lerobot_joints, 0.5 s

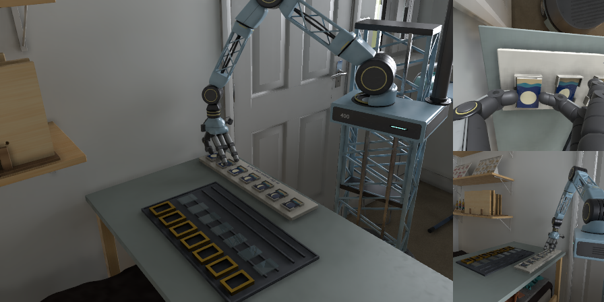R joints 74 51 12 105 -7 27 -135, 361 -564 34, 9 7 -99, 25 96 9, 36, tips 0 -31 158, 30 115 164, 0 28 160, -30 116 164. Torso joints 578. Base. Camera 1634 594 882, -68 -59 -43, -64 77 -3
{"j1.pos": 74.4, "j2.pos": 50.6, "j3.pos": 12.5, "j4.pos": 104.9, "j5.pos": -6.9, "j6.pos": 27.1, "j7.pos": -135.5, "grip.pos": 23, "thumb_x.pos": 0.0, "thumb_y.pos": -30.7, "thumb_z.pos": 158.0, "index_x.pos": 30.3, "index_y.pos": 115.5, "index_z.pos": 164.4, "middle_x.pos": 0.0, "middle_y.pos": 28.2, "middle_z.pos": 160.4, "ring_x.pos": -30.3, "ring_y.pos": 115.6, "ring_z.pos": 164.3, "t1.pos": 578.1, "forward.pos": 0.0, "left.pos": 0.0, "turn_left.pos": 0.0}

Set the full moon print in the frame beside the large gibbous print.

{"j1.pos": 69.5, "j2.pos": 51.1, "j3.pos": 8.3, "j4.pos": 103.9, "j5.pos": -8.6, "j6.pos": 28.1, "j7.pos": -131.7, "grip.pos": 21, "thumb_x.pos": 0.0, "thumb_y.pos": -29.6, "thumb_z.pos": 157.5, "index_x.pos": 30.3, "index_y.pos": 116.1, "index_z.pos": 163.8, "middle_x.pos": 0.0, "middle_y.pos": 26.1, "middle_z.pos": 159.7, "ring_x.pos": -30.3, "ring_y.pos": 115.8, "ring_z.pos": 164.1, "t1.pos": 578.0, "forward.pos": 0.0, "left.pos": 0.0, "turn_left.pos": 0.0}
